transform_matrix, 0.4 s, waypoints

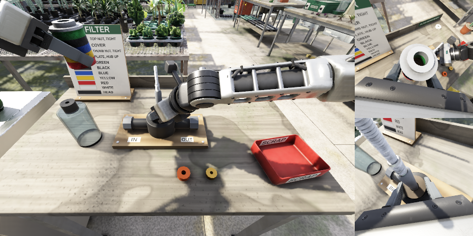R 469 54 90, 50 50 -71, 71 -70 0, 53. L 449 212 270, 50 -50 -71, -70 -71 0, 54. Base. Head 0 43. Camera 122 0 391, 73 0 -69, 0 -100 0
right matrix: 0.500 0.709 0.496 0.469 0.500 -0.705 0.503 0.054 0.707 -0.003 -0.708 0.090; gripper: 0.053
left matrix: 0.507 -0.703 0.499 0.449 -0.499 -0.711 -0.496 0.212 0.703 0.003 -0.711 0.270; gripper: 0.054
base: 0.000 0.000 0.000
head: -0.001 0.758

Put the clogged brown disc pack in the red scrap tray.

right matrix: 0.501 0.709 0.496 0.469 0.501 -0.705 0.503 0.054 0.706 -0.004 -0.708 0.136; gripper: 0.046
left matrix: 0.507 -0.703 0.499 0.449 -0.498 -0.711 -0.496 0.212 0.704 0.003 -0.710 0.270; gripper: 0.048
